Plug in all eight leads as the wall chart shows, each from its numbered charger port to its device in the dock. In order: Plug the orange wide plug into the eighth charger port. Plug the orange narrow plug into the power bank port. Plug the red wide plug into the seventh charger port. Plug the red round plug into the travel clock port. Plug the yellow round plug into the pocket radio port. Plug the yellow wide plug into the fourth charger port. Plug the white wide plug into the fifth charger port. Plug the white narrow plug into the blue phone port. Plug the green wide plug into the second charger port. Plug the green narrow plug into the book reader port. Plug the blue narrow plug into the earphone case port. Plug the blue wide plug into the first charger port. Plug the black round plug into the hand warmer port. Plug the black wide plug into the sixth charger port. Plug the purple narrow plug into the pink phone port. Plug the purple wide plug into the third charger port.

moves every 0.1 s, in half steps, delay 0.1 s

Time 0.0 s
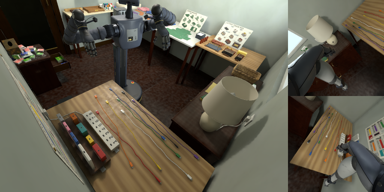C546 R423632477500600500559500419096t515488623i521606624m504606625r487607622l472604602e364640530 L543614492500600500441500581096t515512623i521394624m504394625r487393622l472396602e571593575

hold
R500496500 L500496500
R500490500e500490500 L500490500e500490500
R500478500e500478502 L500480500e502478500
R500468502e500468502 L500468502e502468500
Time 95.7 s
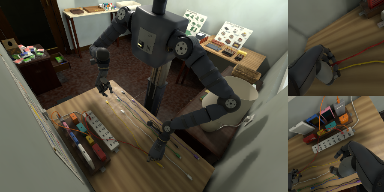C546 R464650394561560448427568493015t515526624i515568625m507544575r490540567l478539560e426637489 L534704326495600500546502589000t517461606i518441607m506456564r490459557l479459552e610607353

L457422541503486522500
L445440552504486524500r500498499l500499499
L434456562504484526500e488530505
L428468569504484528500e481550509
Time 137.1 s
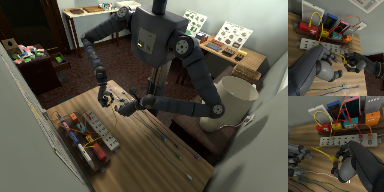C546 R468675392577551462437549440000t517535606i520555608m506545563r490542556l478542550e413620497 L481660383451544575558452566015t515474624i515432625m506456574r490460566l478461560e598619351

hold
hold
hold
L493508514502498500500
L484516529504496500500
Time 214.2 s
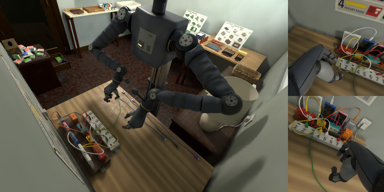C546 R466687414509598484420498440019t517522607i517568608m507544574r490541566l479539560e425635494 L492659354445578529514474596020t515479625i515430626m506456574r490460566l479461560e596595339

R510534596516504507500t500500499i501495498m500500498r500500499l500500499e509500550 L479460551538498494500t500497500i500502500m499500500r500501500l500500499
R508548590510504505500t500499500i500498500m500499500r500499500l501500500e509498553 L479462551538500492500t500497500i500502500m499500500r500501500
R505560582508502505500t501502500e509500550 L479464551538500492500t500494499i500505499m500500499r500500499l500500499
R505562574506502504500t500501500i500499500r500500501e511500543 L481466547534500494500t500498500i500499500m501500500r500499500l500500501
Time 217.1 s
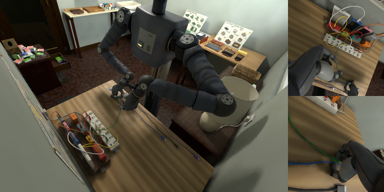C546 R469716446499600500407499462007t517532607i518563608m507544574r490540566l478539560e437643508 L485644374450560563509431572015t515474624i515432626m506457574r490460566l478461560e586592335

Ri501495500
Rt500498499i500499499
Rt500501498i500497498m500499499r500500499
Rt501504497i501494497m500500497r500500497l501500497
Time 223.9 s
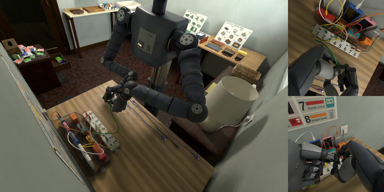C546 R467666386488572432401487505002t518534606i518558607m507545562r490543556l478542551e449650477 L469662384449558563503427569000t516465624i517446626m506456564r490459557l479459552e565606335

Rt500496500i500503500 Lm500499499r499499499l500499499
Rt500495501i500504500
Rt500495500i499508500m500499505r500500503l501498502
Rm500499506r500499504l501498505
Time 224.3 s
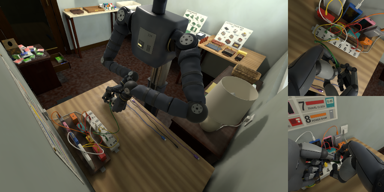C546 R467666386488572432401488505010t518529607i518562607m507545563r490542556l478542551e449650477 L469661384449558564503427569000t515465624i517446626m506455563r490458556l478458551e565606335

Rt499498500m500500506r500499507l500499504
Rm499500506l499501504
Rm499500505r500500504l500499504
Rm500499504
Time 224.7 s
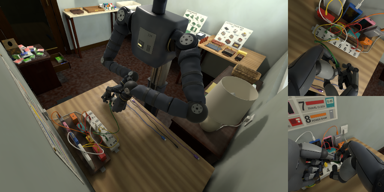C546 R467666385488572432401488505015t517526606i517568607m506544571r490541564l478540556e449650477 L469661384449558564503427569000t515465624i517446626m506455563r490458556l478458551e565606335

R500500502r500500502l501499503 L502498498
R501506514m500500501 L507492482
R499512522 L512484467498502500500
R491516515502498500500 L505484460490508503500
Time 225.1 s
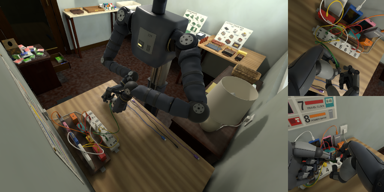C546 R467667387488572432401488505015t517526606i517568607m506543574r490541566l479539560e449650478 L470660381449558563503427569000t515465624i517446626m506455563r490458556l478458551e567606335

R484516501506496498500 L493488460482516505500t502489497r500499499
R479514489512494497500 L483492455476522508500
R481510481516492497500 L477494447472524508500e495480492
R480506475516490495500 L476494441473524510500e495478492
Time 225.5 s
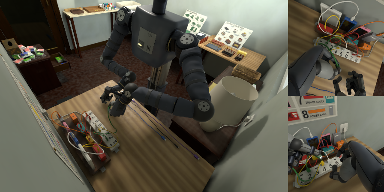C546 R464670387491577436401489501015t517526606i517568607m506544574r490541566l479539560e446649481 L468658372454565561515438577000t515465624i517446626m506455563r490457556l478458551e569602334

R480506471516490495500 L476494441473524510500e496482494
R476508469516490497500 L476492441471522510500e496486496
R478508469516490497500 L474492444471524510500e494486496
R474508470516490495500 L474494444471524510500e496486496
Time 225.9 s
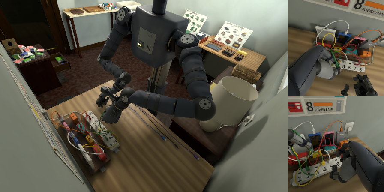C546 R460672381497584445401492492015t517526606i517568607m506544574r490541566l479539560e443647476 L464657359460574554533456584000t515465624i517446626m506455563r490457556l478458551e568598333

R476508467516490495500 L474494442471524510500
R476508467516492497500 L474494440473522510500
R480508469516492497500 L474494434473522510500
R482506475512492497500e486484475 L467496420474522508500
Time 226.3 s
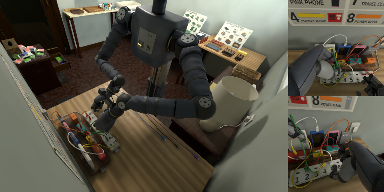C546 R455674375503590456401496485015t517526606i517568607m506544574r490541566l479539560e441644471 L458656346463582545550477583000t515465624i517446626m506455563r490457556l478458551e567595332

R483506479510494497500 L462498406476520508500t503489497
R485506485508496497500 L457498401476520508500
R491504489506496498500 L460502404476518508500e464488498
R496500494 L467514422480516507500e464494500
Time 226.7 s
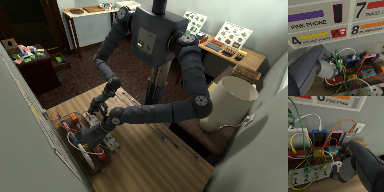C546 R452676371507592463402499481015t517526606i517568607m506544574r490541566l479539560e439641466 L450656326466587535563494577000t516465624i517446626m506455563r490457556l478458551e562593331

L478528445484512505500
L490542473490506505500
L497548492494504502500
L502534500
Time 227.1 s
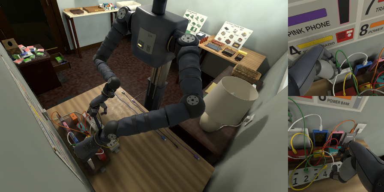C546 R451676370507593463402499480015t517526606i517568607m506544574r490541566l479539560e438641465 L446663316465589530569503572000t516465624i517446626m506455563r490457556l478458551e555594332

hold
hold
hold
hold
hold
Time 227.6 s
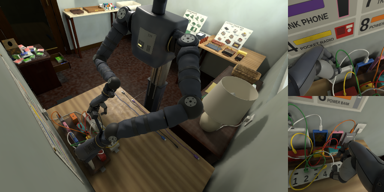C546 R452676370507593463402499480015t517526606i517568607m506544574r490541566l479539560e438641465 L447666316465589529570504572000t516465624i517446626m506455563r490457556l478458551e555596332

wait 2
R500500500 L502506500498500504500
L502512500496498506500
L502514500
L500510500
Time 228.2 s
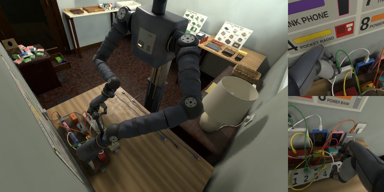C546 R451676370507593463402499480015t517526606i517568607m506544574r490541566l479539560e438641465 L447667316463589528569506572000t516465624i517446626m506455563r490457556l478458551e556598333

L500510500500500502500
L500508502
L502508500
L502508500t500489497
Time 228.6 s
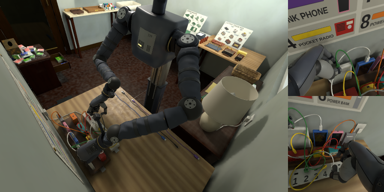C546 R451676370507593463402499480015t517526606i517568607m506544574r490541566l479539560e438641465 L447669316462588527569507572000t516465624i517446626m506455563r490457556l478458551e556599333

L500506502
hold
hold
hold
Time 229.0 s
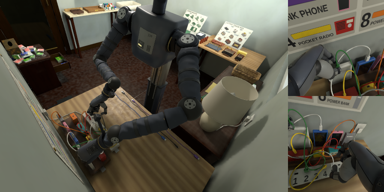C546 R452676370507593463402499480015t517526606i517568607m506544574r490541566l479539560e438641465 L447670316462588527569508572000t515465624i517446626m506455563r490457556l478458551e556600333

hold
L500504500t502482494i503519492r500500501l500500501
L502508502t503474489i504526487
L504514502t503473489i505527487
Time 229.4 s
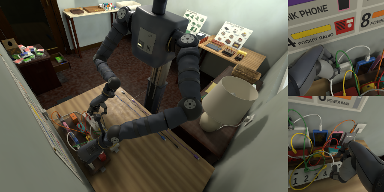C546 R452676370507593463402499480015t517526606i517568607m506544574r490541566l479539560e438641465 L447670316462588527569508572000t515465624i516447626m506455563r490457556l478458551e556600333

L504520502
L504522502500500498500r500500499
L504526502t503472488l501500499
L502528500i504527486
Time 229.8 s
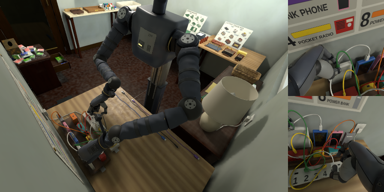C546 R452675371507593463402499480015t517526606i517568607m506544574r490541566l479539560e438641465 L447670316461588527569509572000t515465624i517448626m506455563r490457556l478458551e556601334

L502528500
hold
hold
hold
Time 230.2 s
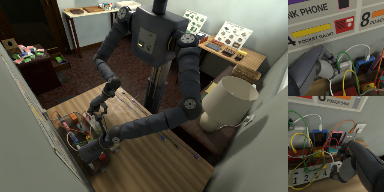C546 R452675371507593463402499480015t517526606i517568607m506544574r490541566l479539560e438641465 L447671316460588527569509572000t515466624i518448625m506455563r490457556l478458551e556601334

hold
hold
L502522500t503473489i504524488
L500514500t503477491i503521490
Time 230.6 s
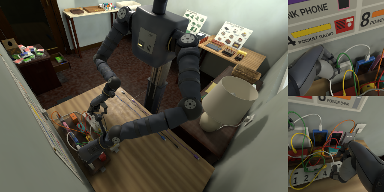C546 R452675371507593463402499480015t517526606i517568607m506544574r490541566l479539560e438641465 L447671316460588527569509572000t515466624i518448625m506455563r490457556l478458551e556601334

L500508500t502480493i502518492
L498504498t502481494i503516493e496490498
Lt502483495i501515494
Li501514494
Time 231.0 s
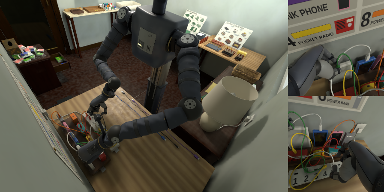C546 R452676370507593463402499480015t517526606i517568607m506544574r490541566l479539560e438641465 L447670316461588527569508572000t514466625i517448625m506455563r490457556l478458551e556600333

Lt503484495i503513495
Li502513495
hold
L500504502t503485495
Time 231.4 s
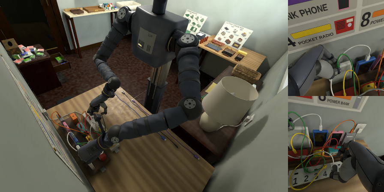C546 R452676370507593463402499480015t517526606i517568607m506544574r490541566l479539560e438641465 L447670316462588527569508572000t514466625i517448626m506455563r490457556l478458551e556600333

Li502513495
Lt503486496
L498506498
hold
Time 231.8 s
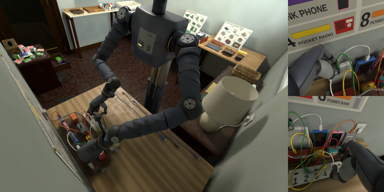C546 R452676370507593463402499480015t517526606i517568607m506544574r490541566l479539560e438641465 L447670316462588527569508572000t513466625i516448626m506455563r490457556l478458551e556600333

L496504498
L496504498
hold
hold
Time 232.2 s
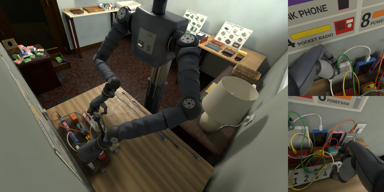C546 R452676370507593463402499480015t517526606i517568607m506544574r490541566l479539560e438641465 L446670316462588527569508572000t513467625i516448626m506455563r490457556l478458551e555599333

hold
Lt504478492i504519491m500500501r500500501l500500501
L500506500t505468486i506529485
L500512500t505467485i506530484
L502516502t506467485m500500499r500499499
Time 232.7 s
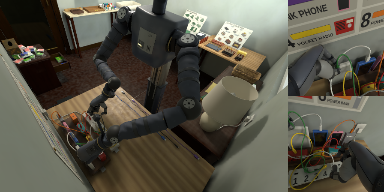C546 R452676370507593463402499480015t517526606i517568607m506544574r490541566l479539560e438641465 L446670315462588527569508572000t513466625i517449625m506455564r490457557l478458551e555599333

L504522504i506530483
L504526502t506467485l500500499
L504528502
L498512498
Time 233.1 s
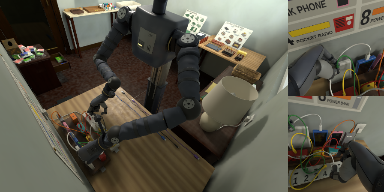C546 R452676371507593463402499480015t517526606i517568607m506544574r490541566l479539560e438641466 L447673316462588527569507572000t510465624i517449625m506455563r490457556l478458551e555601334

hold
hold
hold
L498504498500488500500
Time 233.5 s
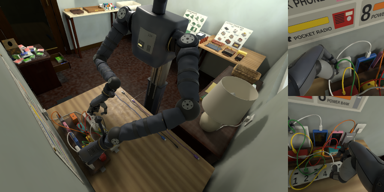C546 R452676371507593463402499480015t517526606i517568607m506544574r490541566l479539560e438641466 L447675316462588527569507572000t507465624i517451625m506455563r490457556l478458551e555602334

L498506500500478500500
L498508498
L498508496
L498510496500510500500
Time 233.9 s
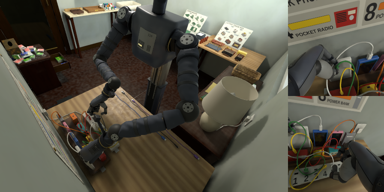C546 R452676370507593463402499480015t517526606i517568607m506544574r490541566l479539560e438641465 L447675317460588524562507578000t506465624i518451625m506455563r490457556l478458551e556607336

L498512498500522500500
L496510496500522500500
L498506494500518500500
L500504498500518500500t517475490i504519489
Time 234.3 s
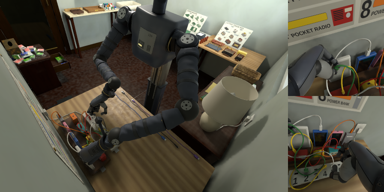C546 R452676370507593463402499480015t517526606i517568607m506544574r490541566l479539560e438641465 L447677317463588528570507571000t500458620i519459621m506455563r490457556l478458551e553602334

L500500496500512500500t513485494i501503499
L496504496t510484494i500501500
L496506496500498500500i501504498e500506502
L496508496500490500500i501504497
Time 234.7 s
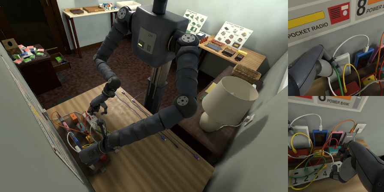C546 R452675371507593463402499480015t517526606i517568607m506544574r490541566l479539560e438641465 L448678317466589531576507565000t508446618i521473614m506455563r490457556l478458551e550598333

L494510500502486502500t510486493
L496510498502484502500i501506496
L498510496502488500500
Lt510484492i501505496
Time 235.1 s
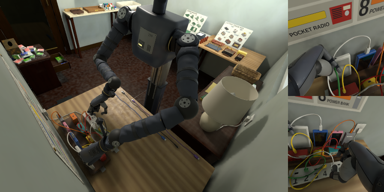C546 R452675371507593463402499480015t517526606i517568607m506544574r490541566l479539560e438641465 L448678317463589527571508570000t508446619i521473614m506454563r490456556l478458551e553601334

hold
hold
hold
hold
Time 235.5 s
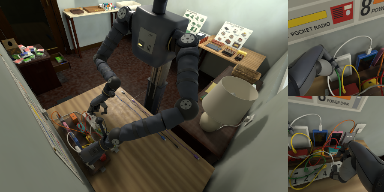C546 R452675371507593463402499480015t517526606i517568607m506544574r490541566l479539560e438641466 L448678317463589526569508572000t510446619i522475613m506454563r490457556l478458550e554603334

L494506496t508485492i500502499
L492502497t507494497i499493505m500501502r500501502l501500501
L492500497t503513503i495473511m500501504r500502506l501501503
L492498497t501525505i494463512m500501506l501502508
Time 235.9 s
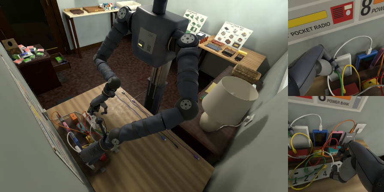C546 R452675371507593463402499480015t517526606i517568607m506544574r490541566l479539560e438641466 L448678317463589526569507572000t509446619i521473614m506455564r490457556l478458551e553603334

Lt503526505i494458512r500501505l500502505
Lt503522504i495466506m500500506
Lt506511502i495462507m500501505r500500502l500500502
Lt504504501i495461506r500500502
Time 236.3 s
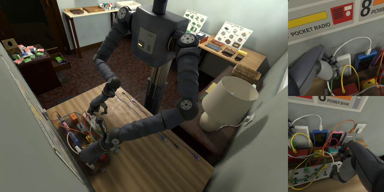C546 R452675371507593463402499480015t517526606i517568607m506544574r490541566l479539560e438641465 L448677317462589527569507572001t511471624i518454619m506456571r490459563l478461557e554603334

Li495461504r500500502
Lt502500500i496459503r500500502l501500501
Li495458504r500501501
Li495457504r500501501
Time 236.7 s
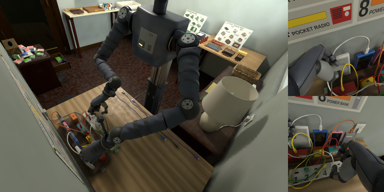C546 R453675371507593463402499480015t517526606i517568607m506544574r490541566l479539560e438641465 L449677318462589527569508572007t514475624i518449620m506457574r490459565l478460559e555603335

Li495456504
Li495456503
L485502483
L493498488i496456501
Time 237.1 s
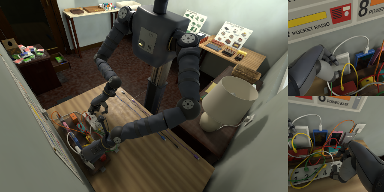C546 R453675371506593463402499480015t517526606i517568607m506544574r490541566l479539560e438641465 L449677319462589527569508572008t515474624i517445623m506457574r490460566l479461559e555604335

L504490494i496457501
L511476491
L517460485
L523454482
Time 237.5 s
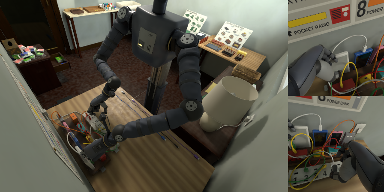C546 R452675371507593463402499480015t517526606i517568607m506544574r490541566l479539560e438641466 L452675320462589527569508572017t515474624i515429626m506457574r490460566l479461559e559603334

L531446476500500498500i497479497e533452486
L545458481499502488500i499499499e529444486
R502500500 L555470482496502476500i501516501
L561480486494504466500i502522501
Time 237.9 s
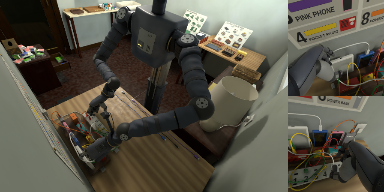C546 R451676370507593463402500480015t517526606i517568607m506544574r490541566l479539560e438641466 L458666316465590527570505572029t515475624i513404624m506457574r490460566l479461559e566594331

L565486486494506462500i502520500
L565490482494506462500i501513500
R498500500 L565492482494506462500
L563492482494506462500
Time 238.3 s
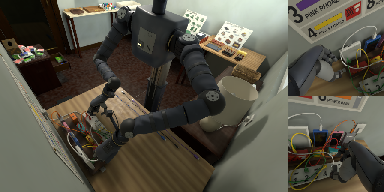C546 R452676370507593463402499480015t517526606i517568607m506544574r490541566l479539560e438641465 L473663313490597524571491569017t515475624i515429626m506457574r490460566l479461559e570586330

L561492484494504464500
L547492487494504472500e500478498
L534494492497504480500
L518496495
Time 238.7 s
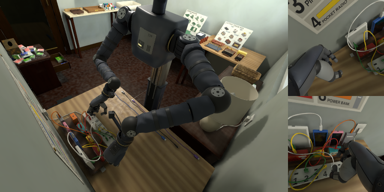C546 R452676370507593463402499480015t517526606i517568607m506544574r490541566l479539560e438641465 L487661309514597519569476568015t515475624i515431626m506457574r490460566l479461559e572581330

L506498498500500496500
hold
hold
R505500492502490506500t501501500 L510502497498500502500
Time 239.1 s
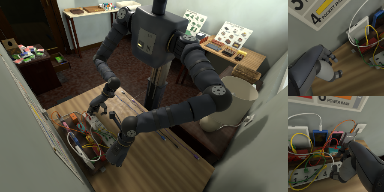C546 R451676370507593463402499480015t517526606i517568607m506544574r490541566l479539560e438641465 L489661309519596519569473567015t515475624i515431626m506457574r490460566l479461559e572580330

R509498483505480512500t501503499i500498499m500500499r500500499l500500499 L524504492494500504500
R513496477507472516500t501502500i500498500m500500501r500499500l500500499 L537506488492500507500
R514496473507468518500t500502500m500500499 L545506485493500509500
R516496471507466518500t500504499i500497499m500500498r500500498l500500498e484476477 L549506485493500510500
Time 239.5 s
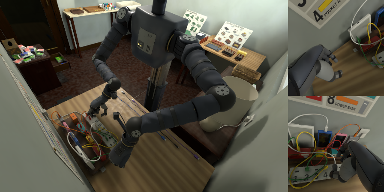C546 R453675367505594467405493468012t518528606i517567607m506543574r490540566l479539559e437640463 L493662307516597516570477568015t515475624i515431626m506457574r490460566l479461559e577580331

R516496471507466518500t500499500i500499500m500500501r500501500l500500501e484474477 L549506485491500511500
R514496473507466518500t500501499i500497499m500500499r500501499l501500500 L547506485491500509500
R514496473507466518500t500498501i500501501m500500501r500500501l500500501 L547506483491500509500
R514496471507464518500m500500501 L547506483493500509500
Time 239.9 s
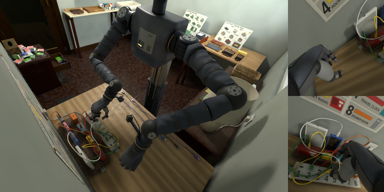C546 R456675361499596473418484445010t518529606i518565607m506543573r490541565l479539559e435635458 L503663304509599509571487569015t515475624i515431626m506457574r490460566l479461559e589581334

R516496471507464518500l500500501 L545506485493500509500
R516498473507466518500 L539504487493500509500
R514496473507466518500e490474475 L533504490494500506500
R514498473507466518500e490472475 L524504492496500504500
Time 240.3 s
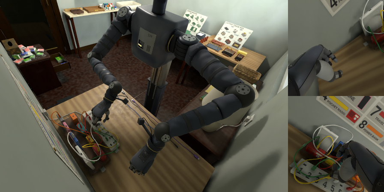C546 R459674355493597477437478425011t518528607i518566608m506543574r490540566l479539560e433631453 L513664300503600503571496570015t515475624i515431626m506457574r490460566l479461559e598581338

R514500473507466518500e494474476 L516502493496500504500
R514504475507466518500e497476478 L510500497
R514504473507466518500e496476476 L504500500
R518508469507466518500e504478472
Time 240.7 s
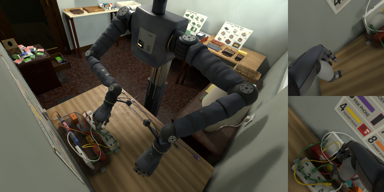C546 R462674350485597480461476411011t518528607i518566608m506543574r490540566l479539560e432625448 L516665299500600501572500570015t515475624i515431626m506457574r490460566l479461559e602581340

R520512463507466518500e510478467
R523516458507466518500e518480463
R523522458507466518500e522482463
R523524458505466518500e526488466
